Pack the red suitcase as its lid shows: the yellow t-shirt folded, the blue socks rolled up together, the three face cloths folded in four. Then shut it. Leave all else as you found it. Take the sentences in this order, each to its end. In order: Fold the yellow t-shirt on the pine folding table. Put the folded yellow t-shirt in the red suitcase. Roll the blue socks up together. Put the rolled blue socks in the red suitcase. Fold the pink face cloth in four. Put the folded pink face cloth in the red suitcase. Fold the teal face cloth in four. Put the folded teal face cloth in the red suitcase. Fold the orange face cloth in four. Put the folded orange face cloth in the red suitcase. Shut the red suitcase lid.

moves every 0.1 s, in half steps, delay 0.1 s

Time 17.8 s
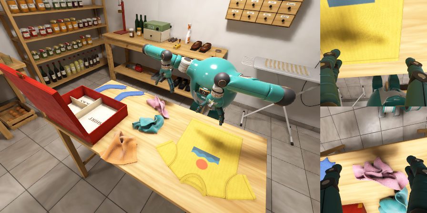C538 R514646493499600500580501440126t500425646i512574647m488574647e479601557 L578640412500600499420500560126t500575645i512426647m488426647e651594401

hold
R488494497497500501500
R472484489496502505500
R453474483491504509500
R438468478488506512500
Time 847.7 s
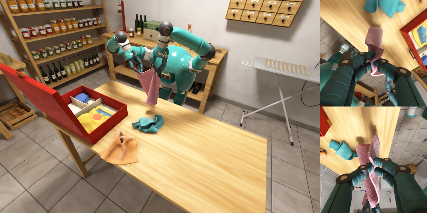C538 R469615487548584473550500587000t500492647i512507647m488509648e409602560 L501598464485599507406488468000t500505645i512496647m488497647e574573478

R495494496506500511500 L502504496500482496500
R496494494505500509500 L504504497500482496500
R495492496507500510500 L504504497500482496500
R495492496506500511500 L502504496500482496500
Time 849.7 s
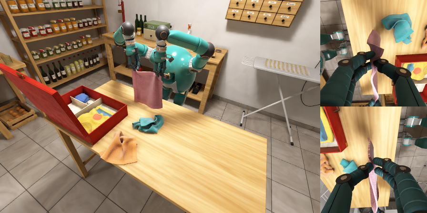C538 R463607483509599495549500587000t500492647i512507647m488509648e431582546 L504604459498600500444499417000t500505645i512496647m488497647e572571480

R497492496508500512500e528480491 L502508496499488497500
R497494496505500509500e522484495 L501506498499490497500
R498498499502500505500
hold
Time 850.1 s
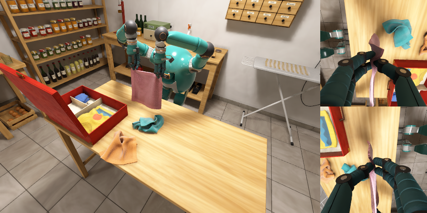C538 R462606482502600500549500587000t500492647i512507647m488509648e436579545 L504605459500600500450500413000t500505645i512496647m488497647e572571480

hold
L501500498
hold
hold
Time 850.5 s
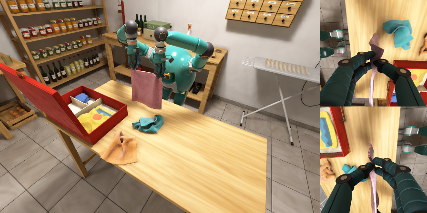C538 R462606482501600500549500587000t500492647i512507647m488509648e436579545 L504605459500600500450500413000t500505645i512496647m488497647e571571480

hold
hold
hold
hold
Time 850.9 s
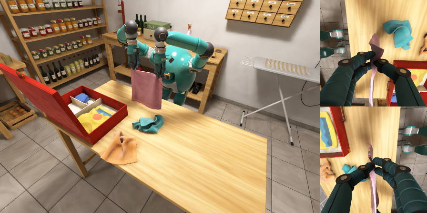C538 R462606482501600500549500587000t500492647i512507647m488509648e436579545 L504605458500600500450500413000t500505645i512496647m488497647e571571480

hold
hold
hold
hold
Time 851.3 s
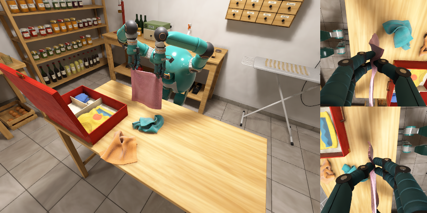C538 R462606482501600500549500587000t500492647i512507647m488509648e436579545 L504605458500600500450500413000t500505645i512496647m488497647e571571480

hold
hold
R495500491 L494502493
R492500485 L490502484
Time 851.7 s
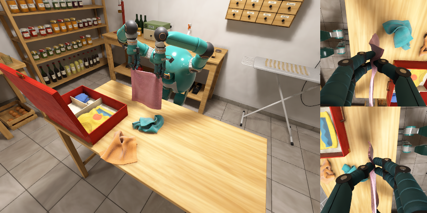C538 R462606482501600500549500587000t500492647i512507647m488509648e436579545 L504605458500600500450500413000t500505645i512496647m488497647e571571480

R488504479 L488506479
R487504476 L487510476
R490506478 L488514479
R492508483501498503500 L492516483499498502500
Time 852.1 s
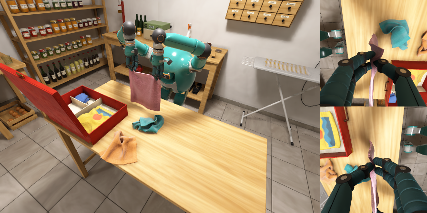C538 R460606478501600500549500587000t500492647i512507647m488509648e439580542 L501607454500600500450500413000t500505645i512496647m488497647e568572479

R492514488 L494518489
R495518491 L496522494
R497522496 L497524496
R501522503 L500522500
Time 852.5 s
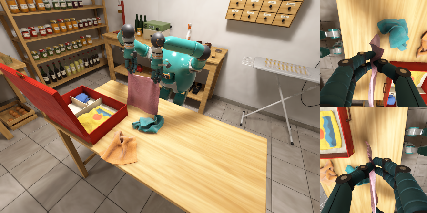C538 R458610475500600500549500587000t500492647i512507647m488509648e440582540 L500611452500600500451500413000t500505645i512496647m488497647e567574478

R506518511 L508516512
R510512520 L512512521
R513510524e476498518 L513510524e523492502
R513512524e479498517 L513510524
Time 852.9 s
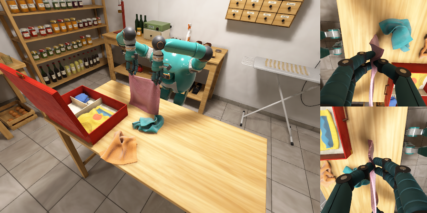C538 R460614479500600500549500587000t500492647i512507647m488509648e435583543 L502615455500600499451499413000t500505645i512496647m488497647e571574477

R511510523 L513510524
R512512521 L512512521
R512512521 L512512521
R512512521 L510512520503500499500
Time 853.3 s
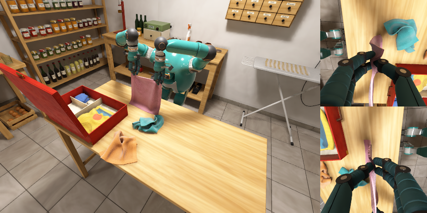C538 R463616483500600500549500587000t500492647i512507647m488509648e432583545 L504617459499600499451499413000t500505645i512496647m488497647e575574477

R510512520 L511514518
R509516518 L511516518
R509518518 L511516518
R509518518 L509516518
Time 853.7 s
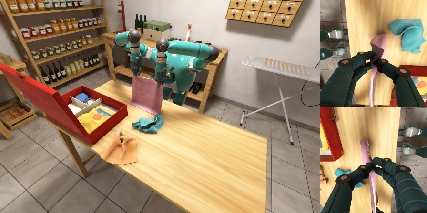C538 R465619488500600500549500587000t500492647i512507647m488509648e428585547 L507621464500600500451500413000t500505645i512496647m488497647e580575477

R509518518 L509518518e515514492
R510518516 L509518518e516518490
R510516516 L510518516
R509516518e491498509 L510518516
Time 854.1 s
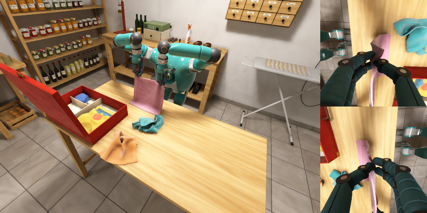C538 R467623491500600500549500587000t500492647i512507647m488509648e426586548 L509624467500600500451500413000t500505645i512496647m488497647e582577476

R509518518 L509518518
R509518518 L509518518
R509520518 L511518518
R509518518 L509518518
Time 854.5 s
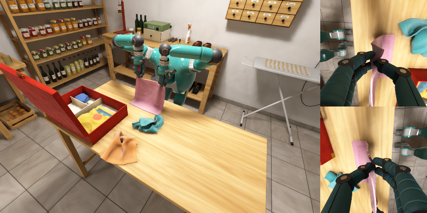C538 R470627495500600500549500587000t500492647i512507647m488509648e423587551 L511629471500600500451500413000t500505645i512496647m488497647e586578475

R508518517 L509518518
R508518515500502500500 L510518516e511512494
R508520515 L510518516e511518492
R510520516 L510520516e509518491
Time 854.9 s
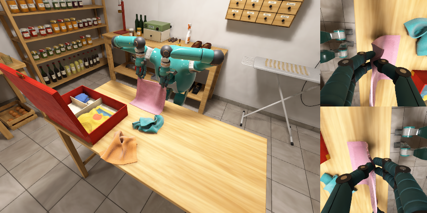C538 R471631498500600500549500587000t500492647i512507647m488509648e422588551 L513632475500600500451500413000t500505645i512496647m488497647e587579475

R508520517 L508520517
R508520515 L508520517
R508520515 L508520515
R508520515 L509520513
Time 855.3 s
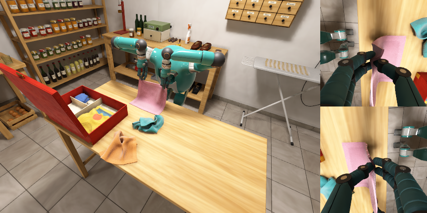C538 R473636502500600500549500587000t500492647i512507647m488509648e420589552 L515637478500600500451500413000t500505645i512496647m488497647e590582473

R508520515 L508520515
R507520514 L508520515
R506516511 L508516512
R505512509 L505512509
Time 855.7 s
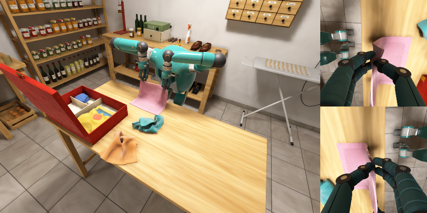C538 R475639505500600500549500587000t500492647i512507647m488509648e419591553 L517641481500600500451500413000t500505645i512496647m488497647e591583473

hold
hold
R500500500
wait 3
R496504494503500499500 L496502494
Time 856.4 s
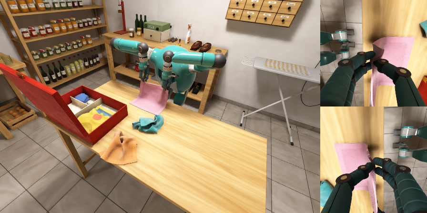C538 R475640506500600500549500587000t500492647i512507647m488509648e418591553 L517642482500600500451500413000t500505645i512496647m488497647e591584473

R492508488 L492504488503500499500
R489510482505500498500e503504493 L489508482505500498500
R488512479506500496500e506502492 L488510479506500496500
R489514477506500496500e506510487 L486510478506500496500
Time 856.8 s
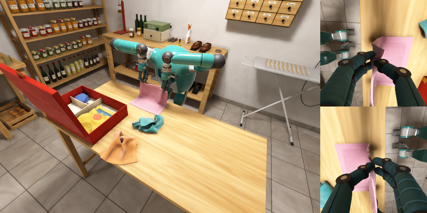C538 R474642503501600503549497587000t500492647i512507647m488509648e419592551 L515643479501600502451503413000t500505645i512496647m488497647e589585472

R487514476506498496500 L486512478506498496500
R487514476506498496500 L488512479506498496500
R488514479506500496500 L490514480507498494500
R488514479508500497500 L489512477507498494500
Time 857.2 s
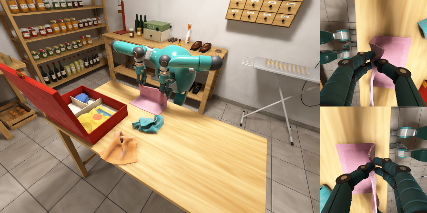C538 R471645498504600508548491587000t500492647i512507647m488509648e420596549 L513646475504600508451509413000t500505645i512496647m488497647e584587470

R487516476509498495500 L488512479508500497500
R487516476509498495500 L488512479508500497500
R487514476507500494500 L488512479509498495500
R489514477507500494500 L489512477509498495500
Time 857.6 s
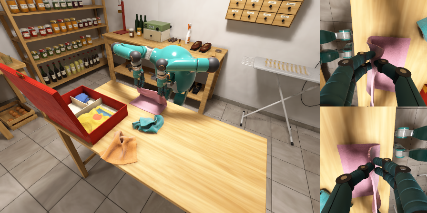C538 R469648494507599514547485587000t500492647i512507647m488509648e421599546 L511648471507599513452515414000t500505645i512496647m488497646e581589469

R487514476508500497500 L488512479508498497500
R488516479508498497500 L488514479507498494500
R488516479509498495500 L488514479507500494500
R488518479507500494500e514508484 L487516481508500497500e474506499
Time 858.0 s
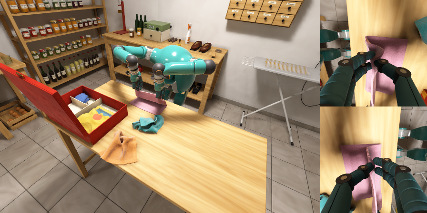C538 R466651489510597520546478586000t500492647i512507647m488509648e424602542 L508650466510598519454522414000t500505645i512496647m488498646e576592467

R488518479506500496500 L489518482508498497500e478508499
R490518480505498498500 L491516482506498496500
R489520482506498496500 L491520481506500496500
R491522482506500496500 L491520481506500496500
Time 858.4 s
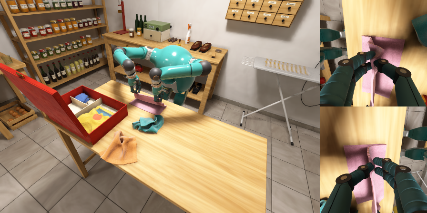C538 R463655485513596525545472585000t500492647i512507647m488509648e427604538 L506654462513596525455528415000t500505645i512496647m488498646e570594467

R491522482506500496500 L491520482506498496500
R491520482506498496500 L490520484506498496500
R491522482506500496500 L492522485506498496500
R491524482505500498500 L492522485506498496500
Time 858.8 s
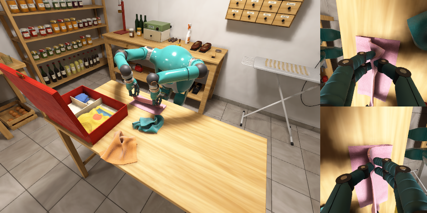C538 R461660481516594530543466583000t500492647i512507647m488509648e430609535 L504658458516594530456533417000t500505645i512496647m488498646e565598466

R491524482505500498500 L492522485506500496500
R490522484505498498500 L492522485505500498500
R492524485505498498500 L492522485505500498500
R493526486505500498500 L492524488505498498500
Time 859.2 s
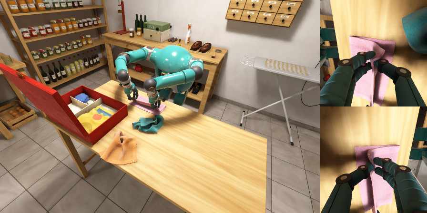C538 R459665477518592534542461582000t500492647i512507647m488509648e435613531 L502663455518592534457538418000t500505645i512496647m488498646e559603466

R494526489505500498500 L494526489504498497500
R495520491 L495522491
R496514494 L496514494503500499500
R497508496500500500500 L499506497
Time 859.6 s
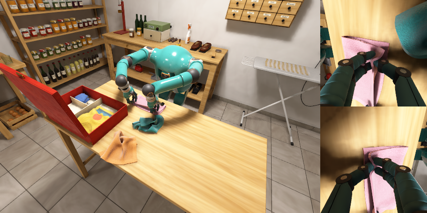C538 R458670475519591538541458581000t500492646i512507647m488509648e441617527 L501668453519591537459541419000t500505645i512496647m488498646e555607466

L500502500500500500500
hold
hold
R498498499t500526484i500480489m500478488 L499500497t500478486i500518490m500517490
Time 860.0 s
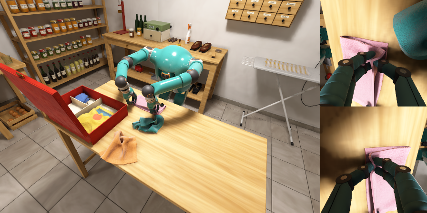C538 R458671475519591538541457581000t500492646i512507647m488509648e442617527 L500669453519591537458542419000t500505645i512496647m488498646e555608466

R499496497t500511492i500493495m500491494 L499498497t500492494i500505495m500503496
R500496496t500493498i500508499m500506498 L499498497t500510499i500490499m500488499
R498496495t500487500i500513500m500511499 L497496496t500516501i500485500m500483501
R497496496t500486500i500514500m500513500 Lt500517502i500485501m500483501
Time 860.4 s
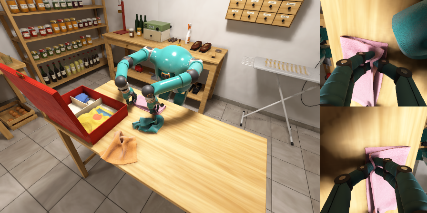C538 R458670474519591538541458581001t500491645i512508646m488509646e442617526 L500669452519591537459542419000t500507643i512493646m488494645e554608466

R497496496498500499500i500508500m500508500 L497498496t500510501i500491501m500490501
R498498495497500501500t500497500i500503500m500503500 L497498496t500503500m500497500
R498498495 L497498496497500501500i500499500
R500498496 L497498496t500499500i500501500
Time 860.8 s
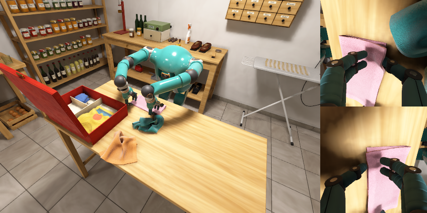C538 R457669473519591537542459581025t500478645i512520646m488521646e444617526 L500668451519591537459542419026t500522645i512479647m488479646e553608466

R497498496497500501500t500501500m500499500 L498498495i500501500
hold
L498500499
hold
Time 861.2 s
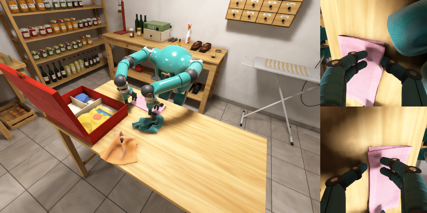C538 R456669472518592536542460581025t500479645i512521646m488520646e443617526 L499668451519591536458541419025t500521645i512480646m488479646e553608467

hold
R498500495499500502500 L498498495497500501500
R495498491496500503500 L497498492495500502500
R496494489494500504500 L495496491491500505500
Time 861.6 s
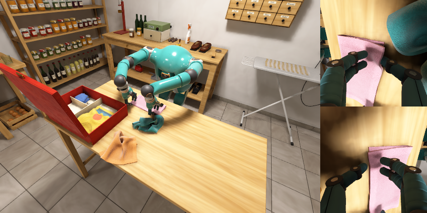C538 R456669472518592535542460582024t500479645i512521646m488520646e444616526 L499668450518592535458540418024t500521645i512480646m488479646e552608467

R493492490492500503500 L496492489491500505500
R495488491491500505500 L493486490491500505500
R494484493491500505500 L494484493491500505500
R498480495489500504500 L497480496490500507500
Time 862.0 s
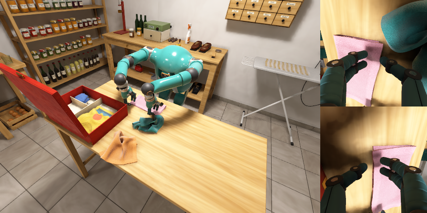C538 R455668470515594531543466584024t500479645i512521646m488520646e443615526 L498666448516594530457534416024t500521645i512480646m488479646e554606467

R499478497489500504500 L499478497489500506500
R500476500491500505500e480472515 L498474499489500504500
R499474502491500505500e482470514 L500474500491500505500
R499472502491500505500e482478514 L502472501491500505500
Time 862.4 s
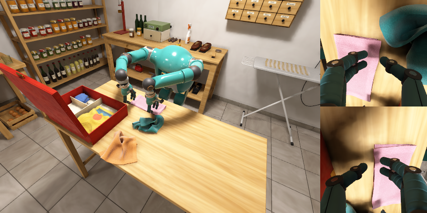C538 R455663469512596524544473586024t500479645i512521646m488520646e439610529 L497661447512597523456526414024t500521645i512480646m488479646e557602467

R501470503491500505500e482482514 L501472503491500505500
R501472503491500505500e484480515 L503472504491500505500
R503470504491500505500 L501468503491500505500
R502476505494500504500 L503476504494500504500
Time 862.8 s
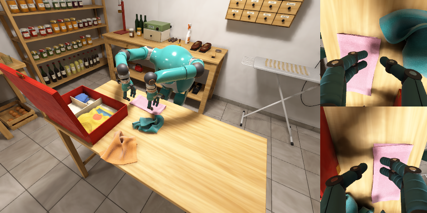C538 R455657469509598517545481588024t500479645i512521646m488520646e435605532 L497655447508598516455518413024t500521645i512480646m488479646e561597467

R501480503495500502500 L501480503495500502500
R500490500 L502490501
hold
R502500501500500500500
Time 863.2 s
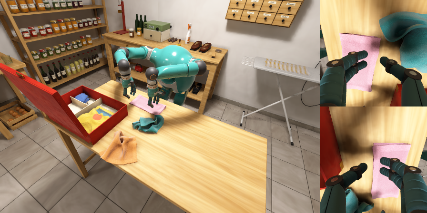C538 R455653470507599513545485588024t500479645i512521646m488520646e433603534 L498651448507599512455514412024t500521645i512480646m488479646e563594468

hold
hold
hold
R504500502 L503500504 B502499500
R506500505 L508500506 B504498500
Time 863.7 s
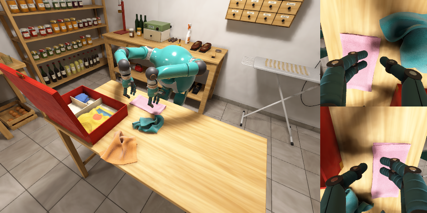C538 R455653470507599513545486588024t500479645i512521646m488520646e433603534 L498651448507599512455514412024t500521645i512480646m488479646e563594468

R509500509 L512500508 B507497501
R515502511 L515502511 B509496501
R519502516 L517500515 B511495501
R518500517 L518500517 B512494500
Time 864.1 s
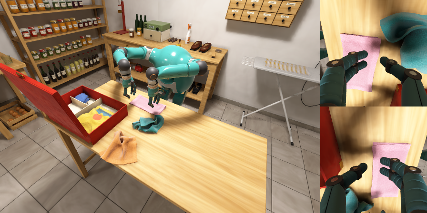C538 R456653470507599513545486588024t500479645i512521646m488520646e428603533 L498651448507599512455514412024t500521645i512480646m488479646e565593465

R520500518 L520500518 B513494500
R523500517 L523500517 B513494501
R523500517 L524500515 B513494501
R521500516500502500500 L521500516e524488505 B512495501
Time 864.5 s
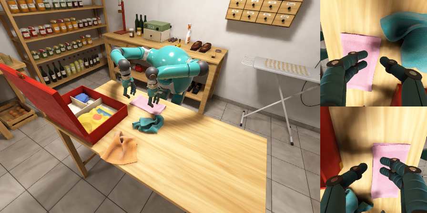C538 R455653470507599513545486588024t500479645i512521646m488520646e423602531 L498651448507599512455513412024t500521645i512480646m488479646e566592462

R516500514e497490505 L516500514e520490505 B510496501
R513500510 L513500510 B508496501
R512498508 L512500508 B506497500
R505500504 L505498504
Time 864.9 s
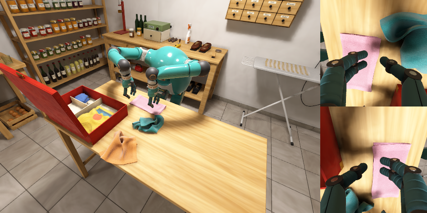C538 R455653470507599512545486588024t500479645i512521646m488520646e418601529 L498651448506599512455514412024t500521645i512480646m488479646e566591460

hold
hold
hold
hold
